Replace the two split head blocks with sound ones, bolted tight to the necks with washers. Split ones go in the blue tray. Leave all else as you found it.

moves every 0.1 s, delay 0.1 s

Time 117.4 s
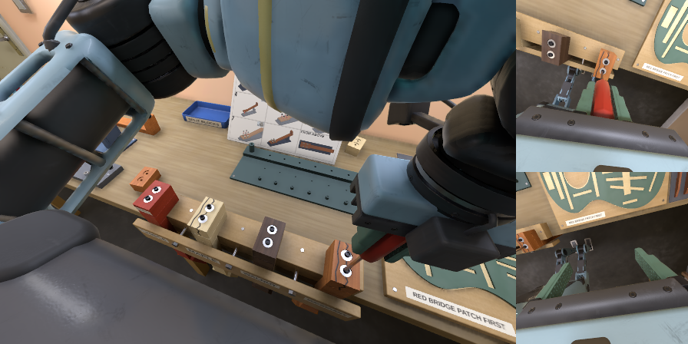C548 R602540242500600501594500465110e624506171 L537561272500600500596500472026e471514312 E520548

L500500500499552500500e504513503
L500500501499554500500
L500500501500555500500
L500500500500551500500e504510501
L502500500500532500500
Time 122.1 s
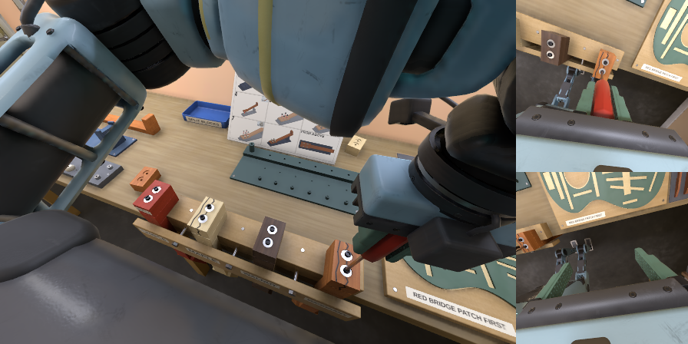C548 R602540242500600501594500465110e625506171 L537561272501600500596500474026e470510311 E520548

L499500501499522501500e501505502
L499500501500542500500
L500500500500553500500e505515504
L500500500500555500500
L500500500499555500500e504513503
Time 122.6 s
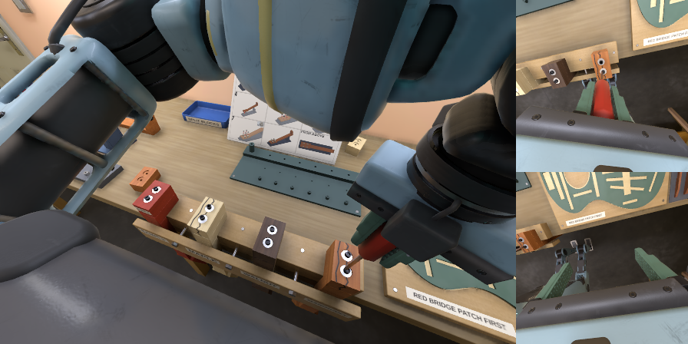C548 R602540242500600501594500465110e624505171 L537560272500600500562500422026e471514312 E520548

L500500501499551500500
L501500500500532500500
L501501498500512500500
L501503498
L501506499
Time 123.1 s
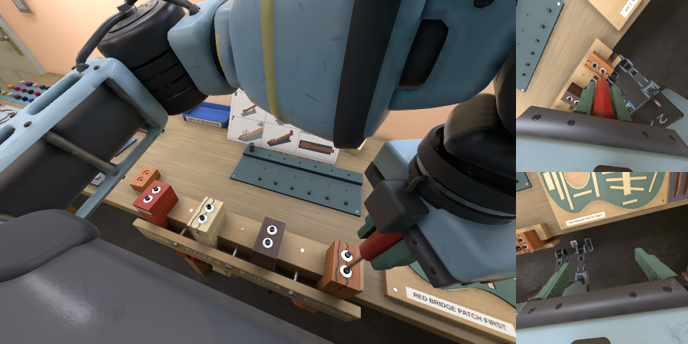C548 R602540242500600501594500465110e624506171 L537561272500600500507500400026e473520313 E520548

hold
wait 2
L500503500
L500500500
L500499500
hold
